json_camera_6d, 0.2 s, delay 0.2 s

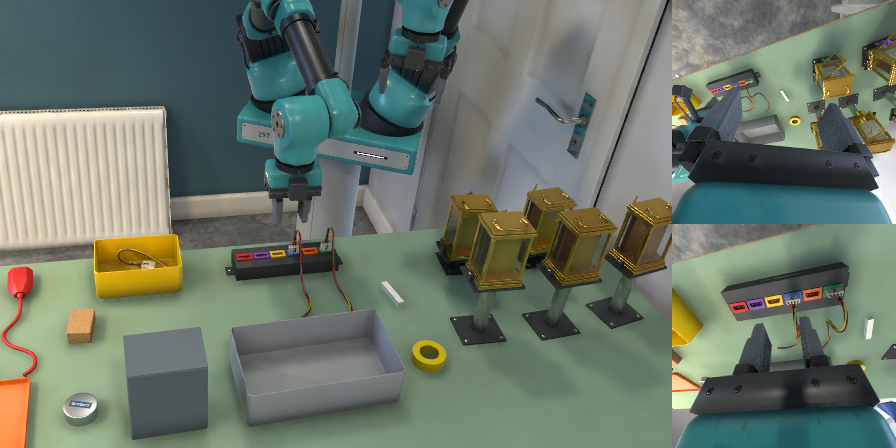R -85 -21 1371, -11 82 56, 96 -7 28, 37. L 140 -251 1379, -10 82 57, 97 20 -11, 94. Camera 895, 10 -82 -57
{"right": {"position": [-0.085, -0.021, 1.371], "rotation": [-0.268, -0.571, 0.776, 0.957, -0.066, 0.282], "gripper": 0.037}, "left": {"position": [0.140, -0.251, 1.379], "rotation": [0.204, -0.541, 0.816, 0.974, 0.198, -0.112], "gripper": 0.094}}

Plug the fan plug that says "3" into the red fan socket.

{"right": {"position": [-0.077, 0.031, 1.413], "rotation": [-0.274, -0.572, 0.773, 0.956, -0.077, 0.282], "gripper": 0.030}, "left": {"position": [0.139, -0.251, 1.379], "rotation": [0.204, -0.540, 0.816, 0.974, 0.198, -0.112], "gripper": 0.094}}
